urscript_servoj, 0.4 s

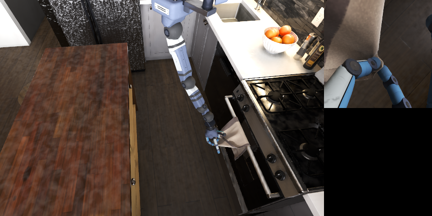R joints 1 24 37 0 -33 123, 508 -14 594, 48 -1 -88, -50 -83 -26, 0, tips 0 -6 147, 90 0 145, -1 10 147, -90 0 145. Torso joints 339. Base. Camera 685 -704 1824, -44 40 -80, 67 74 0
servoj([0.0259, 0.4199, 0.6517, 0.0018, -0.5689, 2.1421])
rq_move(255)
set_thumb([0.000, -0.006, 0.147])
set_index([0.090, 0.000, 0.145])
set_middle([-0.001, 0.010, 0.147])
set_ring([-0.090, 0.000, 0.145])
set_torso([0.339])
set_base([0.000, 0.000, 0.0000])

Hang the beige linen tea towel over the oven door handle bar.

servoj([0.0246, 0.4709, 0.5120, -0.0042, -0.4740, 2.1495])
set_thumb([0.000, 0.008, 0.138])
set_middle([0.000, -0.010, 0.135])
set_ring([-0.091, 0.000, 0.145])
set_base([0.000, 0.000, -0.0004])
